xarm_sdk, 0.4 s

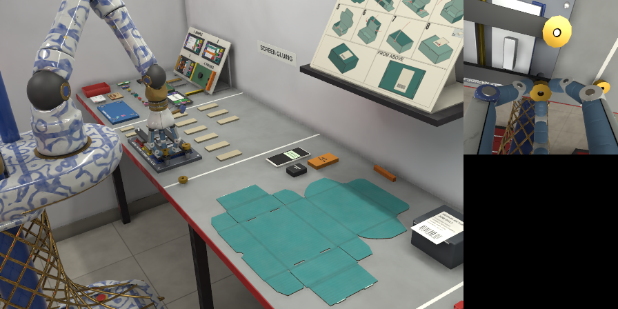R 371 28 66, 0 0 -100, -29 -96 0, 24, tips 0 -20 146, 18 11 146, -17 10 145. Base. Camera -121 -1381 808, 41 78 -47, 86 -50 -7
arm.set_servo_cartesian([370.8, 27.9, 66.3, -179.9, 0.2, -17.1])
arm.set_gripper_position(143)
arm.move_thumb(0.0, -19.8, 145.6)
arm.move_index(17.5, 10.6, 146.0)
arm.move_middle(-16.8, 10.2, 145.4)
base.move(0.0, 0.0, 0.0)

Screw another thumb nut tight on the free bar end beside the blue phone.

arm.set_servo_cartesian([370.3, 28.6, 65.9, -179.8, 0.2, -66.3])
arm.set_gripper_position(134)
arm.move_thumb(0.0, -21.0, 145.7)
arm.move_index(18.4, 10.6, 146.0)
arm.move_middle(-17.0, 11.1, 145.4)
base.move(-0.1, 0.0, 0.0)
